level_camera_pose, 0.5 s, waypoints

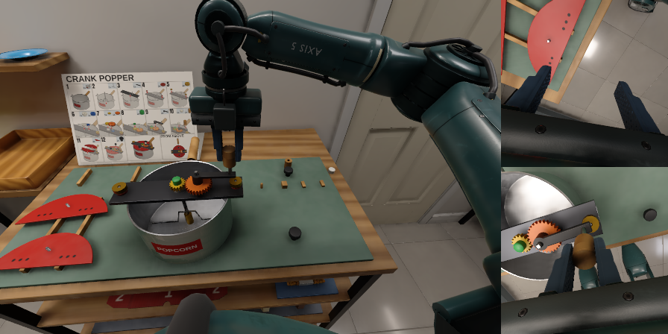R -41 243 323, -3 100 -1, 100 3 0, 24. L -427 282 160, 1 100 0, 31 0 -95, 78. Base. Head -13 41. Camera 1314, 0 65 76, 100 0 0
R490561331497600499600503500024 L393570290501600500531500405078 B500500500 E500500

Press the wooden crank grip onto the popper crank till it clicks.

R490564332497600499600503500000 L393570290501600500532500405078 B500499500 E501500
